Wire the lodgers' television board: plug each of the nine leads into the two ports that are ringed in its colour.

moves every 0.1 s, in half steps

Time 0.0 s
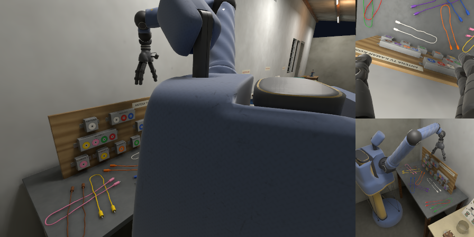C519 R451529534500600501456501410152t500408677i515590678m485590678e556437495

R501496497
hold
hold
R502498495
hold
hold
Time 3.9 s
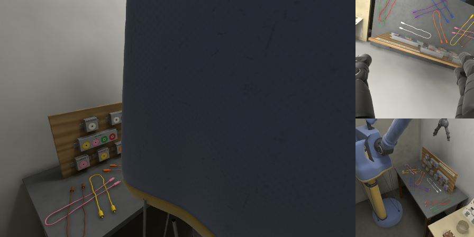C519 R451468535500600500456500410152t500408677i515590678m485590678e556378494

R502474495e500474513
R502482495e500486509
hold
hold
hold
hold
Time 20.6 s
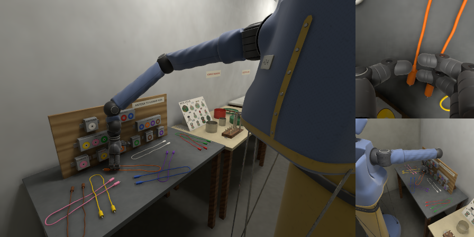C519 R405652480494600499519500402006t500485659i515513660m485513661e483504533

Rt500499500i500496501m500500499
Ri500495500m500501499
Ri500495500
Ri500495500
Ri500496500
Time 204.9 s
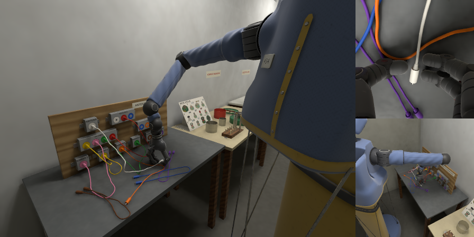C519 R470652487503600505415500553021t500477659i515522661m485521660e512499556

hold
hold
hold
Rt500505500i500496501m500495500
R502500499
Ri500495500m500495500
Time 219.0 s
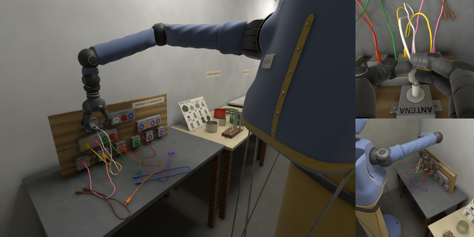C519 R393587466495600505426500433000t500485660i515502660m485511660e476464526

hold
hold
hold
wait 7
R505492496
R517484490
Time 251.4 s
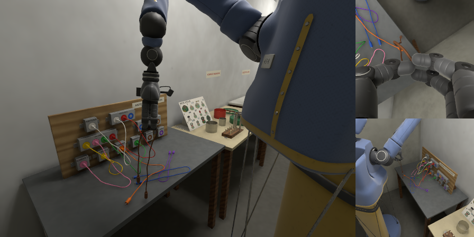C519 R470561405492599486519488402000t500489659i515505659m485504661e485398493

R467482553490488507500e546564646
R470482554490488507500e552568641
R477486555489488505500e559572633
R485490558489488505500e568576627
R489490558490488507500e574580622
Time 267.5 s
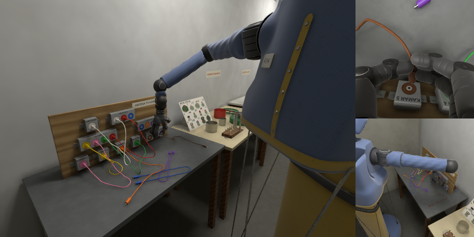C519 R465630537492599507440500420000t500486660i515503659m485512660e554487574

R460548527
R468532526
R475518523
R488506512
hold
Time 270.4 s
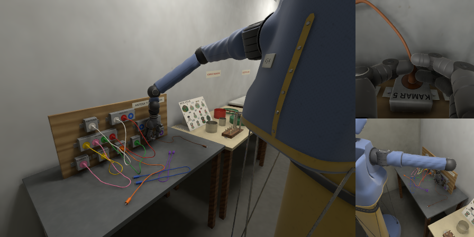C519 R452638548490599509435501424000t500486660i515503659m485512659e544491571

R499494503
R500494500
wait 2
Rt500521484i500487490m500481490
Rt500510492i500499496m500492495
Rt500496499i500513500m500505500
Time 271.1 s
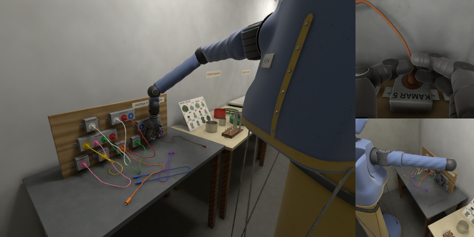C519 R452638548490599509435501424000t500486660i515503659m485512660e544491572

Rt500490501i500517501m500509501
Rt500489501i500517501m500510501
Rt500492500i500510501
Rt500498498i500503500m500503500
Rt500501499
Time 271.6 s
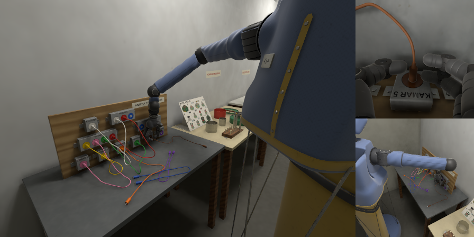C519 R452638548490599509435500424024t500476659i515522660m485522660e545491572

R508486494m500499500
R519468484t500501500
R539460466
R569466444500502500500
R582474429500516500500
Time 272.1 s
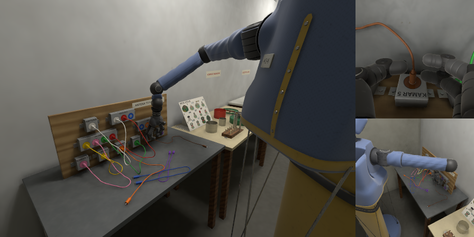C519 R460632541490599510435500424022t500477659i515522660m485521660e551488573

R581480427496536500500
R572480431493550499500
R565478437491560500500
R563478440492564502500
R565480441493564503500
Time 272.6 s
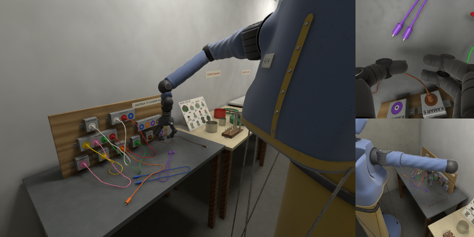C519 R477627525492599509410497456022t500477659i515522660m485521660e558486575

R559498446493562503500
R550528455493560503500
R533556467495552503500
R517568484496540502500
R506562495496526502500
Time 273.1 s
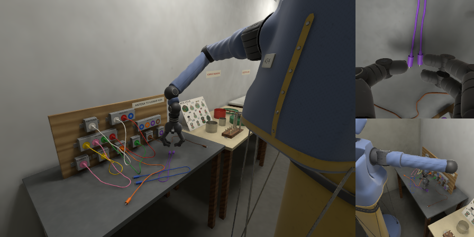C519 R489634513493599508401492508022t500477659i515522660m485521660e554489574

R504548500
R504530498
R504512498
hold
hold
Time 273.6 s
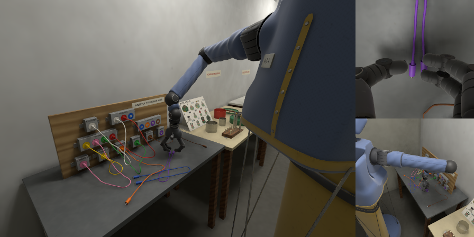C519 R490644513493599507402492516022t500477659i515522660m485521660e551491573

hold
hold
R499496498
hold
hold
hold
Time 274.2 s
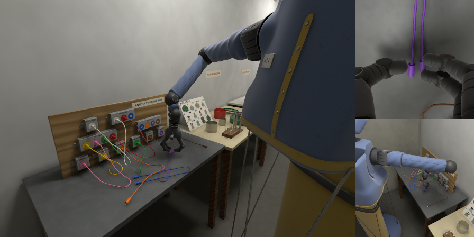C519 R489644513493599507402492516022t500477659i515522660m485521660e551491573

R512506501500502491500
R520518506499504483500
R514524507499502487500
R509522505499502494500
R515512500499512498500
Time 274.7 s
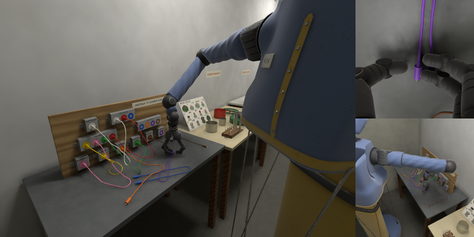C519 R492650515502600506402500519022t500477659i515522660m485521660e547494572

R523502492500522500500
R525498488501530502500
R525496486500536500500
R523496487500532500500
R520498491500524500500
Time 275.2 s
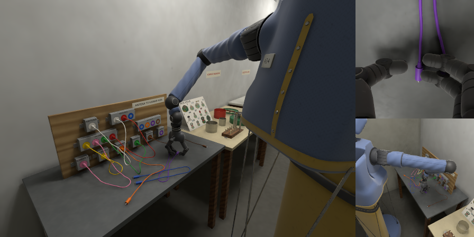C519 R498650512503600505410500543022t500477659i515522660m485521660e549494572

R511506495500514500500
R504512498
R500510500
R500504500
R502500499
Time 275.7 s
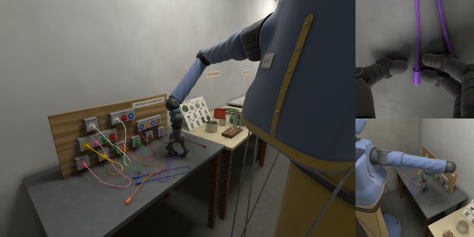C519 R499652512503600505413500549021t500477659i515521659m485521660e548495572

hold
Ri500500501
hold
Rt500504500i500497501m500496500
Rt500505500i500496501m500495500
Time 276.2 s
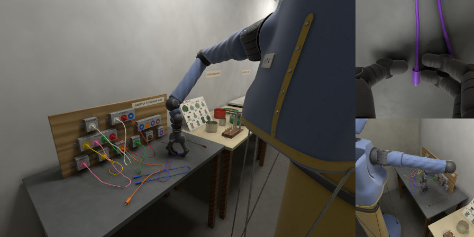C519 R499652512503600505413500549018t500479659i515520659m485519660e548495572

Ri500496501m500495500
Rt500504500i500496501m500495500
Rt500503500i500496501m500495500
Rt500503500i500496501m500495500
Rt500504500i500495501m500498500
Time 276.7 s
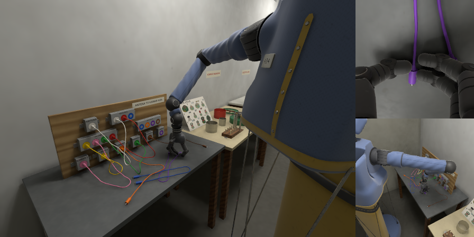C519 R499652512503600505413500549007t500484659i515514660m485513661e548495572

Rt500499500m500500499
Ri500495500
Ri500495500
R503496497t500504498i500499499m500497499
R503482497
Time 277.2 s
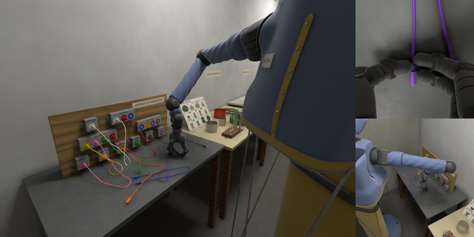C519 R499652512503600505413500549003t500485658i515508659m485513660e548495572

R502462499i500501499m500497499
R500438504502492499500t500503499
R498422510502480499500i500499499m500497499
R494420525502468499500t500503499i500498500
R492428544502458499500t500504498i500498499m500496498
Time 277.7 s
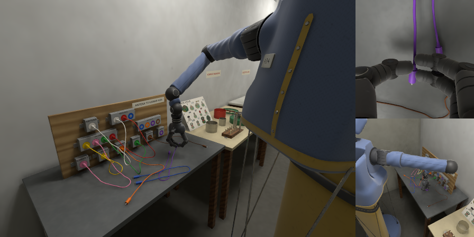C519 R498636515502600506407500536001t500486658i515509659m485512660e557488575

R488438556502452499500i500498499m500495498
R487448561502448499500t500505497i500497499
R485454562502446499500m500494498
R485458562503446501500t500506497i500497499
R486464564504446500500t500507496i500497498m500493497e547486507
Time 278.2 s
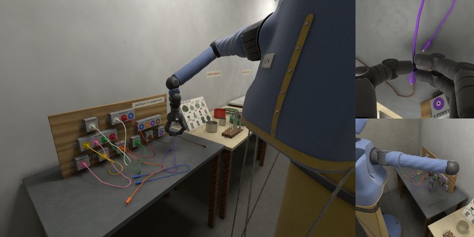C519 R494623532499600508401500489001t500486658i515507659m485512660e570479577

R485468567503446501500t500508496i500496498
R479474569503444501500m500492497
R481486573503446501500t500509495i500495498m500492496
R476510566503448503500m500491496
R473534561503450503500t500510494i500494497
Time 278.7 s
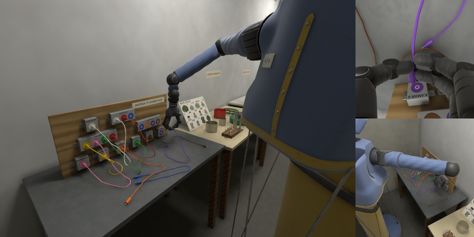C519 R488620552494599508421500439000t500487659i515507659m485512660e579476577

R473556550503456501500m500490495
R471568542503464501500
R468564537501478502500t500511493i500493496m500489494
R468550535
R471532527t500512492m500488494
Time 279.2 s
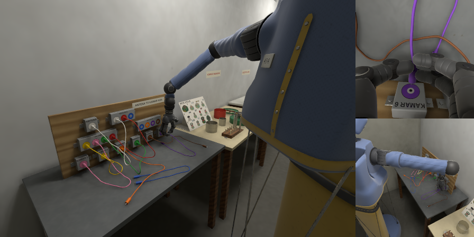C519 R480636563492599507437500423000t500487659i515506659m485512660e569481577

R478516519
R489504510t500513492i500493496m500487494
hold
Rt500514491i500492495m500487493
hold
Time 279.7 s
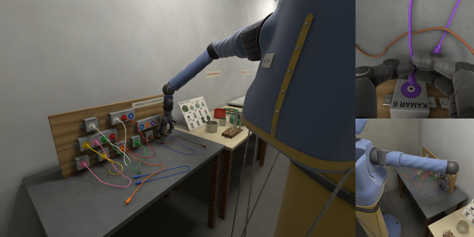C519 R476638566492599507436500423000t500488659i515505659m485512661e566482576

R501498497t500515490i500491495m500486493
R500498500
R497496503498498496500t500516489i500490494m500485492
R495494504496498495500
R494494505496498495500t500517488i500490493m500484491
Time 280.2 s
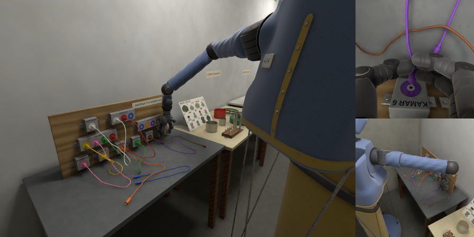C519 R475638567494600505437500422000t500488659i515504659m485512661e565483576

R494494507
R494494505499500498500
R494496505t500518487i500489493m500482490
R493496508
R491496509t500519486i500488492
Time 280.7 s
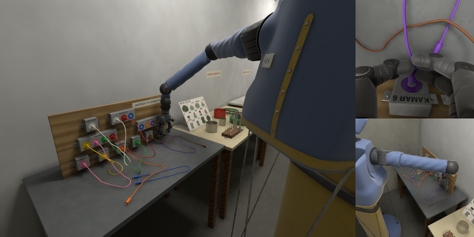C519 R474638569495600504437500422000t500488659i515504659m485512661e563484576

R487496510
R487498510t500520486i500488492m500481490
R486496513
R487496510t500521485i500487491m500480489
hold
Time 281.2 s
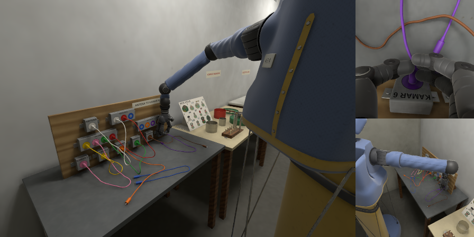C519 R473638570496600504437501422000t500488659i515504659m485512661e561485576

R490496507
R495496503t500522484i500486491m500479488
R497496499
Rt500523483i500485490m500478487
hold
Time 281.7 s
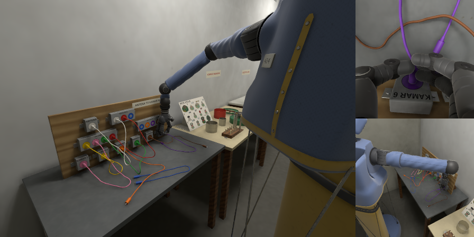C519 R473638570495600504437501422000t500489659i515504659m485512661e562484576

hold
Rt500522483i500486490m500479487
Rt500512490i500496495m500488492
Rt500496498i500510499m500502497
Rt500489499i500517501m500509499
Rt500488500i500517502m500511500
Rt500489501i500511502m500509501
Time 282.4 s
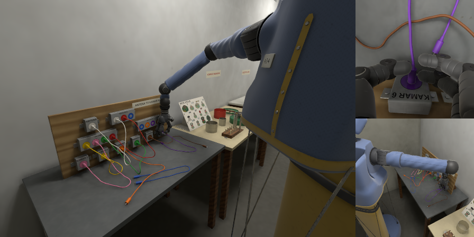C519 R472638570495600504437500422014t500482657i515518659m485519660e562484576

Rt500491501i500504500m500503500
Rt500499500
R506490495t500502500i500499500m500499500
R516470486
R532456474
